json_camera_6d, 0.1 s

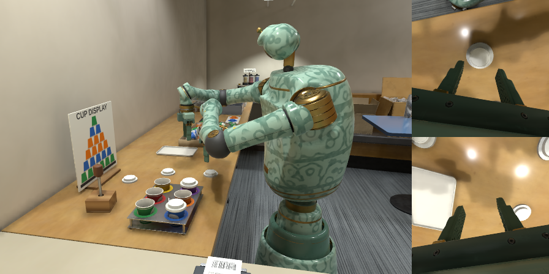R -89 -4 1408, 0 96 28, 30 26 -92, 55. L 22 87 1268, 0 96 28, -56 23 -79, 55. Base. Camera 518, -1 -96 -28
{"right": {"position": [-0.089, -0.004, 1.408], "rotation": [0.955, -0.080, 0.285, 0.296, 0.264, -0.918], "gripper": 0.055}, "left": {"position": [0.022, 0.087, 1.268], "rotation": [0.827, 0.156, -0.540, -0.562, 0.232, -0.794], "gripper": 0.055}, "base": [0.000, 0.000, 0.000]}

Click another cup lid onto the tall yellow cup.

{"right": {"position": [-0.089, -0.004, 1.408], "rotation": [0.955, -0.080, 0.285, 0.296, 0.264, -0.918], "gripper": 0.055}, "left": {"position": [0.021, 0.113, 1.276], "rotation": [0.827, 0.156, -0.540, -0.562, 0.233, -0.794], "gripper": 0.055}, "base": [0.000, 0.000, 0.000]}
